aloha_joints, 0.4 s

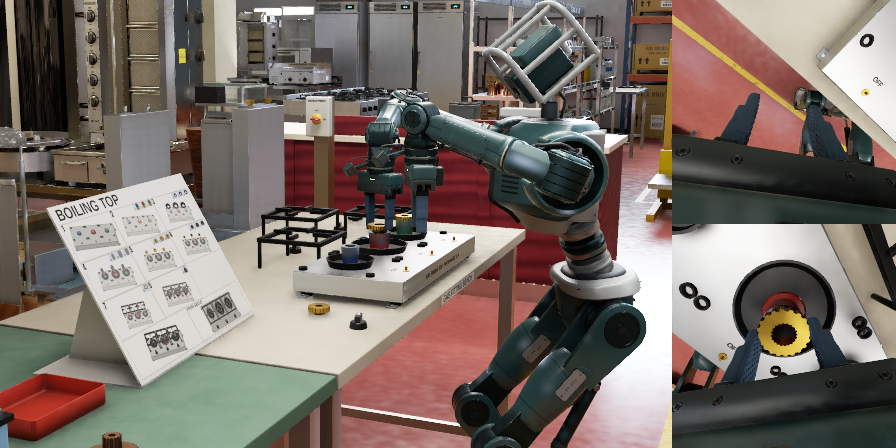R joints 111 17 -104 98 -71 81 37, 423 -19 943, 0 0 -100, 63 -78 0, 52. L joints 111 74 -89 110 -77 107 38, 384 363 1012, 0 0 -100, 0 -100 0, 53. Torso joints 314. Base. Camera 659 2232 1362, -6 -98 -18, -100 6 0
[1.934, 1.294, -1.560, 1.919, -1.350, 1.876, 0.661, 0.48, 1.938, 0.304, -1.809, 1.705, -1.240, 1.408, 0.652, 0.47, 0.314, 0.000, 0.000, 0.000]

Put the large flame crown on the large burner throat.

[1.934, 1.294, -1.560, 1.920, -1.350, 1.875, 0.661, 0.48, 1.925, 0.304, -1.818, 1.710, -1.255, 1.395, 0.657, 0.38, 0.314, 0.000, 0.000, 0.000]
